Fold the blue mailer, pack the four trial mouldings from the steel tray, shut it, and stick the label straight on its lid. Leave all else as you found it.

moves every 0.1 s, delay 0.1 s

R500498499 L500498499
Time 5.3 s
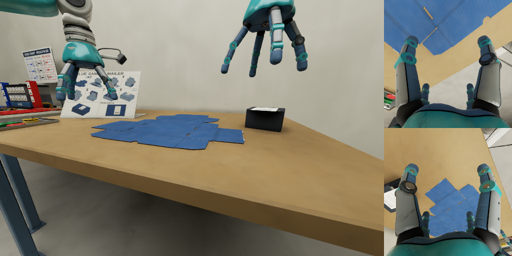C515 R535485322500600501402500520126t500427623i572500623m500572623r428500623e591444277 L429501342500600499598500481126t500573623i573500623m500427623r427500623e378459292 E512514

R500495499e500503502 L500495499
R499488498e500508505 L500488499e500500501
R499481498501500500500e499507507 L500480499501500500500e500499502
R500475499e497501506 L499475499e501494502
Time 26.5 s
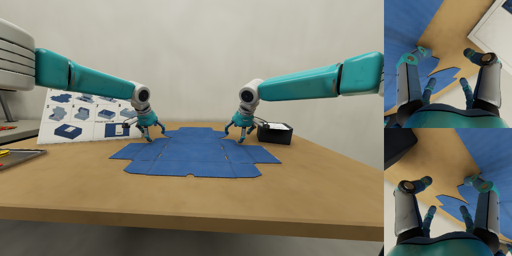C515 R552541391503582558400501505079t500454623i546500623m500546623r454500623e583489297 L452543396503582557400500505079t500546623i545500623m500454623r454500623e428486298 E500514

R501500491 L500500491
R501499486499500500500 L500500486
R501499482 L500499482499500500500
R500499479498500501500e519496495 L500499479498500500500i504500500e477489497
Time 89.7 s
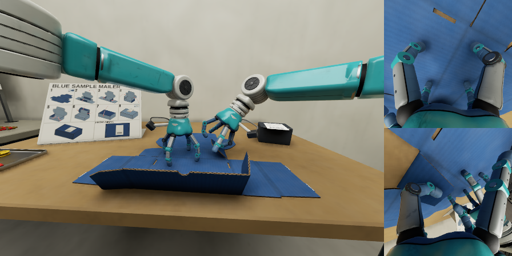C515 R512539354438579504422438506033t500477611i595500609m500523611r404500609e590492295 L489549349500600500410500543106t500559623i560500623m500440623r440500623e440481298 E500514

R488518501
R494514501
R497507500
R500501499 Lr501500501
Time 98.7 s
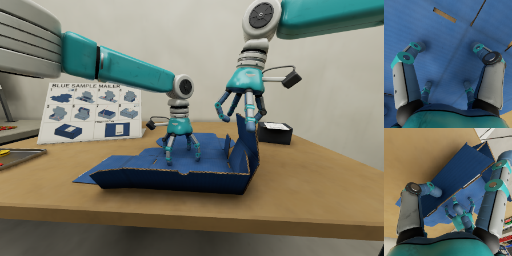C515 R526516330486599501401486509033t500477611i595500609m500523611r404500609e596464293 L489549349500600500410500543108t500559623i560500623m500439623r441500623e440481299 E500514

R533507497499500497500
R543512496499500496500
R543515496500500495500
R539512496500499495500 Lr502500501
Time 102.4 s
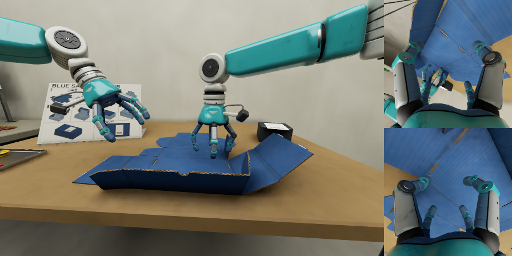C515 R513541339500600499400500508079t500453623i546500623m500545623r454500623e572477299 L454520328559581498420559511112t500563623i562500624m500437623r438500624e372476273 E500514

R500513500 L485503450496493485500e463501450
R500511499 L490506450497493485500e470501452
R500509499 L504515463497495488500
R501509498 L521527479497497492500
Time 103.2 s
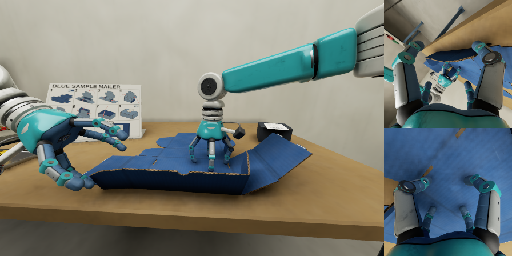C514 R513547340499600501400499508079t500453623i547500622m500546623r454500622e572481299 L459532305579562503439579498112t500563623i562500624m500437623r438500624e363484260 E500514

hold
hold
Rm500502500
Rt500501501r499500502 L500500501
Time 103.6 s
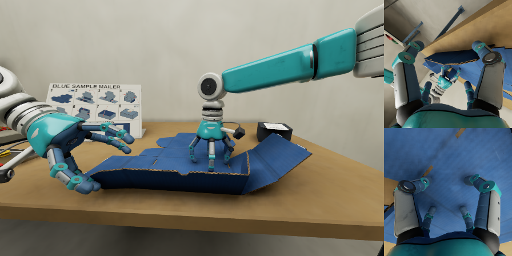C514 R513547340499600500400499508079t500453623i547500623m500546623r454500622e572481299 L460533306579562503438579498112t500563623i562500624m500437623r438500624e363484260 E500514

Rm500502501 L500501502
L499501503
Ri499500502
Rt500501500 L500499501
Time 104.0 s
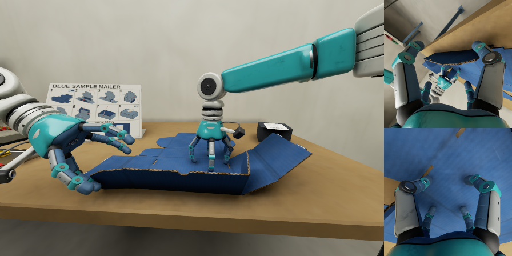C514 R513547340499600501400499508080t500453624i547500623m500546623r455500623e572481299 L459533306579562503438579498112t500563623i562500624m500437623r438500624e363485261 E500514

R501511499r498500501
Ri499500501
Rm500501500r497500501 L503496510500499500500
L507491522
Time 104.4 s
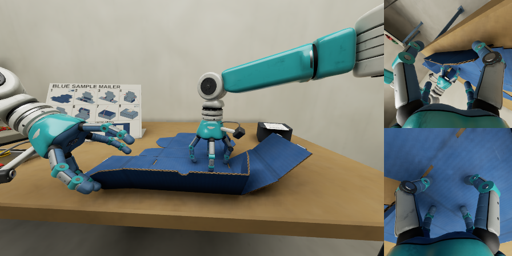C514 R513547340499600501400499508079t500454624i547500623m500547624r455500623e572481299 L459533307579562503438579498112t500563623i562500624m500437623r438500624e363485262 E500514

L510489527500500500500e513500519
Rt500500499r496500501 L511490526500502500500e514499520
L513492525500503500500e517504521
Ri498500501 L517494524500504500500t500499500e520507523
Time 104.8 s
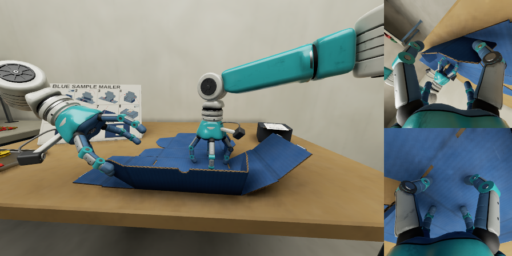C514 R513547340499600501400499508079t500454623i547500623m500547623r455500623e572481299 L463529317579562502438579498113t500564623i562500624m500437623r438500624e370486270 E500514

Rr496500501 L521496521500505500500e523507524
L525500516500506500500e525506524
L528501509500507500500r500500499e525508521
Rr495500501 L528501501500509500500e523507518
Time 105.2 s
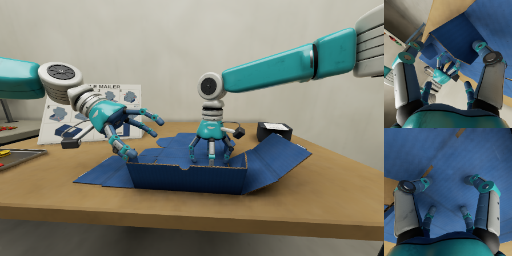C514 R513547340499600501400499508079t500454623i547500623m500547623r454500623e572481299 L475529325578562494438579504113t500563623i562500624m500437623r438500624e380489280 E500514

L526501494500511500500t500499500
L523501489500512500500
L518501485500513500500t500498500
Rm500500499 L514501482500514500500
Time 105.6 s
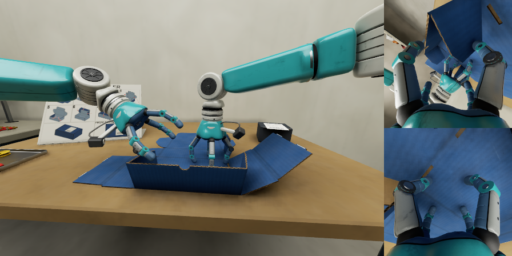C514 R513547340499600501400499508079t500454623i547500623m500547623r454500623e572481299 L484529321577562482440579513113t500563623i562500624m500437623r438500623e388491286 E500514

L510501482500513499500
Rr494500501 L506501483500512499500
L503501488500509500500t500499501
Ri498500501m500500501 L502501494
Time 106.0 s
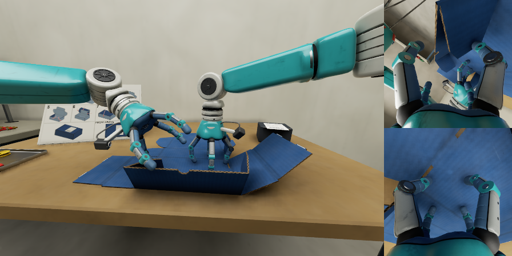C514 R513547340499600500400499508079t500454623i547500623m500547623r454500623e572481299 L487530313572561469444579525112t500562623i562500624m500437623r438500623e391493287 E500514

L500500503500497500500t500500501
L497499512500491500500
Rr494500501 L493498519500487500500e491494496
L489497523499485500500e490494495
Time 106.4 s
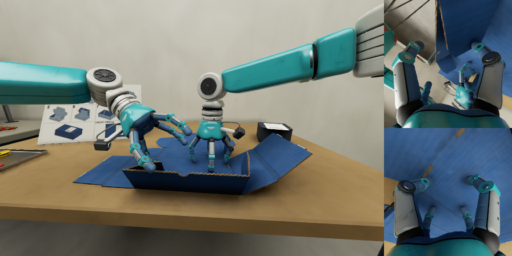C514 R513547340499600501400499508079t500454623i546500623m500547623r454500623e572481299 L487530316574562474442579521112t500562624i562500624m500437623r438500623e389492286 E500514

Rm500499500 L483497522499485500500e486494492
L478498519500485500500t500500499e482494489
L473499512500488500500e479494486
Rr493500501 L470499506500493500500
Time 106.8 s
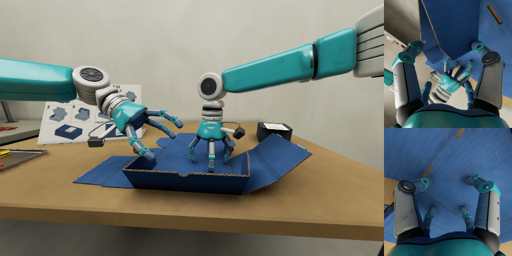C514 R513547340499600501400499508079t500454623i546500623m500547623r454500623e572481299 L479529324578562490438578508112t500562623i562500624m500437623r438500623e382489282 E500514

L466491504500496501500t500501500
L464480506501499505500
L468480509501500510500
L477488512501500515500
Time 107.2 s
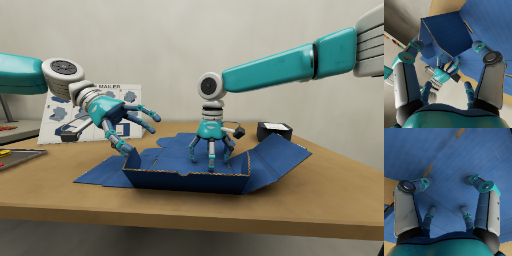C514 R513547340499600501400499508079t500454623i546500623m500547623r454500623e572481299 L463523327573568495433574506113t500563623i562500624m500437623r438500623e375483277 E500514

L484496513501500518500
Rm500498500 L487499513501500519500e512477511
L488501513501500519500
L489501513502500519500
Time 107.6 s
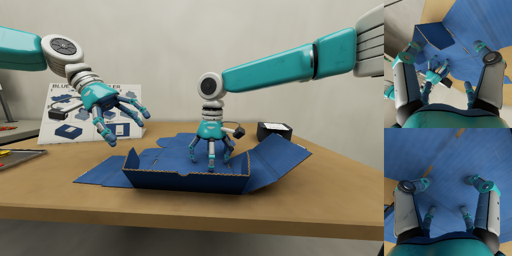C514 R513547340499600501400499508079t500454623i546500623m500547623r454500623e572481299 L456522331556583496417556506113t500563623i562500624m500437623r438500623e380474281 E500514

L492501509501500514500
Rr492500501
hold
L500499501
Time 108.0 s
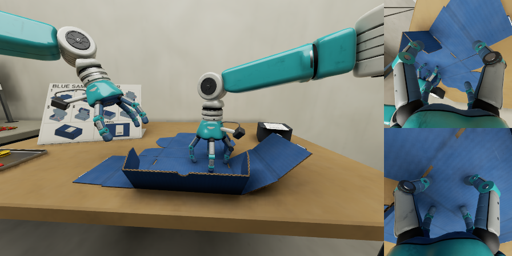C514 R513547340499600501400499508079t500454623i546500623m500546623r454500623e572481299 L453523334542591496410542507113t500563623i562500624m500437623r438500623e383471283 E500514

hold
Li504500499m500499500r496500500
Lt500503500i513500497m500496500r487500497
L500500501t500507500i524500492m500493500r479500494
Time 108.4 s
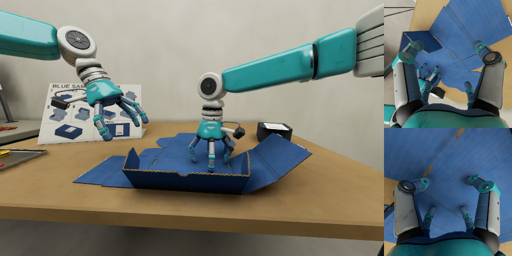C514 R513547340499600501400499508079t500454623i546500623m500546623r454500623e572481299 L453523334542591496410542507113t500563623i564500623m500437623r436500623e383471283 E500514

Lt500509500i526500489m500492500r473500488
Li521500488m500494500
Li513500491
Lr494500496
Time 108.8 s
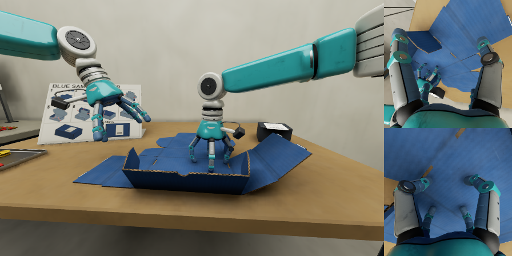C514 R513547340499600501400499508079t500454623i546500623m500546623r454500623e572481299 L453523334542591496410542507126t500573623i593500611m500427623r408500612e383471283 E500514

Rm500499499 Lr496500497
Ri499500501 Lt500498500m500502500
Rm500500499 L500501504500500501500t500490500m500510500r499500499
Rm500501500r491500501 L500504508500500503500t500488500m500512500
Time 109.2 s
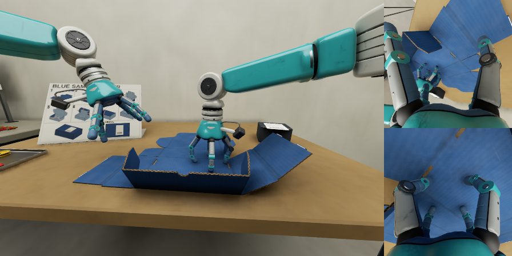C514 R513547340499600501400499508078t500454623i546500623m500545622r454500623e572481299 L453523335542591497409542507126t500570623i596500609m500431624r405500610e383471283 E500514

L500505511501500504500t500489500m500511500
Rm500501501 L500505511501500504500t500492499m500510499
L500505511500500504500t500494500m500510500
L500505511500500504500t500495500m500511500
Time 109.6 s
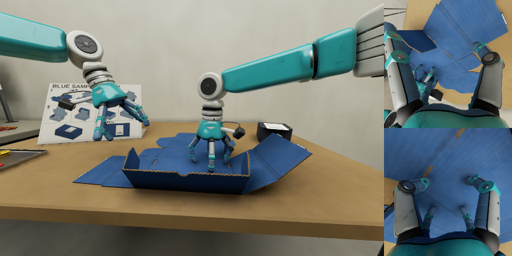C514 R513547340499600501400499508079t500454623i546500623m500546623r454500623e572481299 L453525338537593497407537507102t500558623i596500609m500443623r405500610e387472286 E500514

L500505511500500504500t500495500m500512500
L500505511500500504500t500493500m500511498
L499506511501500504500t500492500m500511495
L499506511501500504500t500492500m500512491
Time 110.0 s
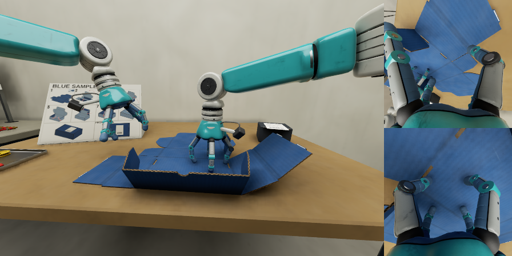C514 R513547340499600501400499508079t500454623i546500623m500546623r454500623e572481299 L453527343531595497405532507081t500551623i596500609m500456622r405500610e391472289 E500514

L500506511500500504500t500492499m500513489
L501506511500500504500t500493497m500512492
L500506510500500503500t500491494m500511496
L499506510500500503500t500489491m500503499
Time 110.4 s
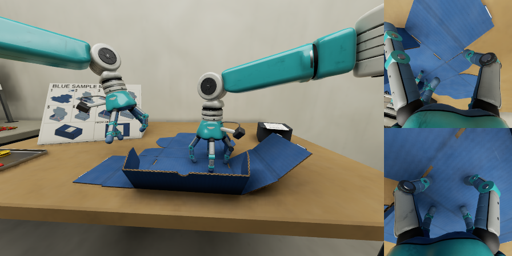C514 R513547340499600501400499508079t500454623i546500623m500546623r454500623e572481299 L453531347526597498404526508054t500540620i596500609m500472612r405500610e396473291 E500514

L499506510500499503500t500488491m500504500
L500506511501500504500t500490494
Ri500500501 L500507510501500503500t500493497
L501508509500500503500t500495499
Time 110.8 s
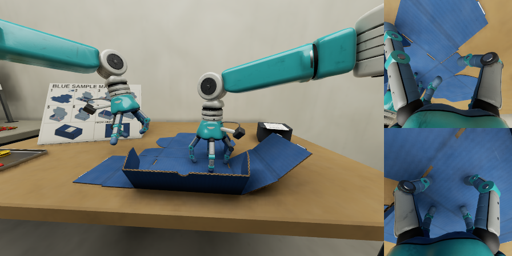C514 R513547340499600501400499508079t500454623i546500623m500546623r454500623e572481299 L452533351521598498403521508039t500527612i596500609m500476612r405500610e401474293 E500514

Ri500500502 L500509508t500503502m500507497r499500499
L500509508500500501500t500506502m500501500r498500498
L500510507t500498499
R501511500 L501509507500500501500
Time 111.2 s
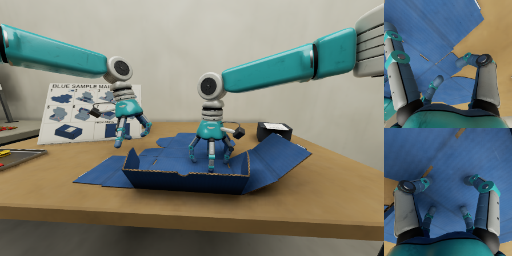C514 R513547340499600500400499508079t500454623i546500623m500546623r454500623e572481299 L452537354519598498402519508037t500529613i596500609m500479610r406500610e404477295 E500514

L501509507
L500510507m500499500e508501502
L500510507500500501500e508501501
Ri501500501 L501509507e509505502
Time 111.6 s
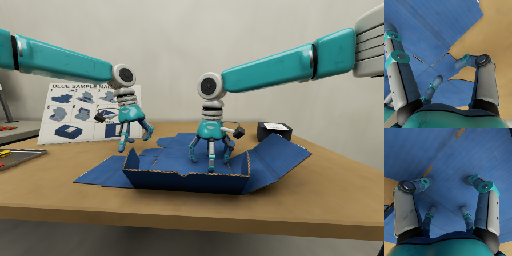C514 R513548340499600500400499508079t500454623i546500624m500546623r454500623e572481299 L452542357518598498402518508033t500524611i596500609m500477611r406500610e408478296 E500514

Rr490500502 L501514505
L502519503
L503520501
Rr490500501 L503516501
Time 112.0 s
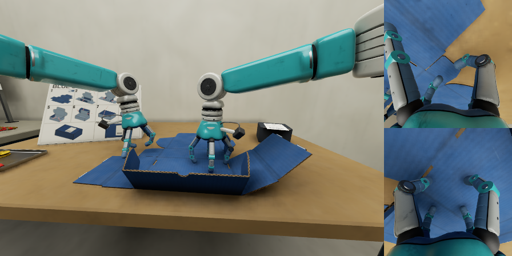C514 R513547340499600501400499508079t500454623i546500624m500546623r454500624e572481299 L453548358517598498402517508033t500523611i596500609m500477611r406500610e411483297 E500514

L502510501
Ri501500500 L500506501
Rr489500500 L500503501
hold
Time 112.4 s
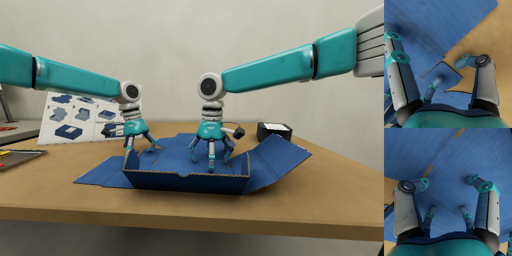C514 R513547340499600501400499508079t500454623i547500623m500546623r454500624e572481299 L453552358517598498402517508033t500523611i596500609m500477611r406500610e412485297 E500514

hold
hold
Rr489500500
Lt500500501
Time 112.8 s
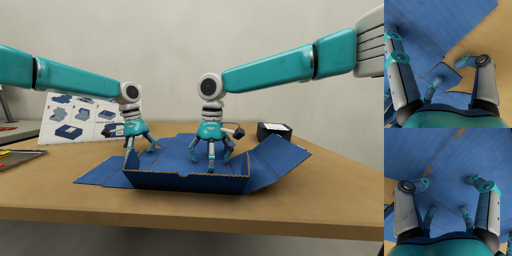C514 R513548340499600501400499508079t500454623i547500623m500546623r454500623e572481299 L454552358517599498402517508033t500523611i596500609m500477611r406500610e412485297 E500514

L501501500
hold
Ri500500501
Rr488500500
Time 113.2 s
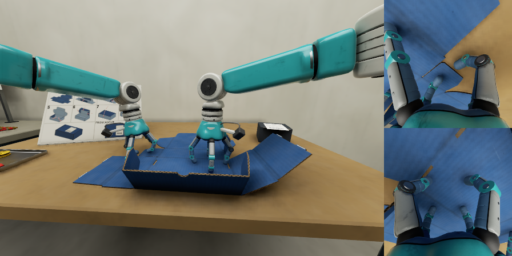C514 R513548340499600501400499508079t500454623i546500623m500546623r454500623e572481299 L454552358517599498402517508032t500523611i596500609m500477611r406500610e412485297 E500514

hold
L501502501500500501500t500501501
Ri500500502 L505502501500500504500
L509502501501500507500
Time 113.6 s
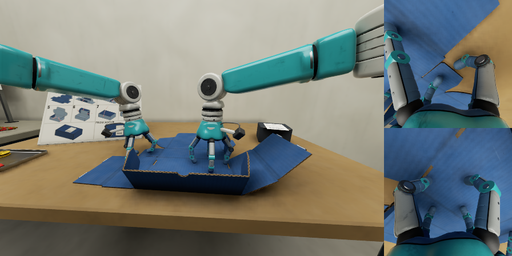C514 R513548340499600501400499508079t500454623i546500623m500546623r453500623e572481299 L454553358514599499401514508032t500523611i596500609m500477611r406500610e414485297 E500514

Rr489500501 L510502501
L507501501t500501501
Rr490500501 L504501501
hold
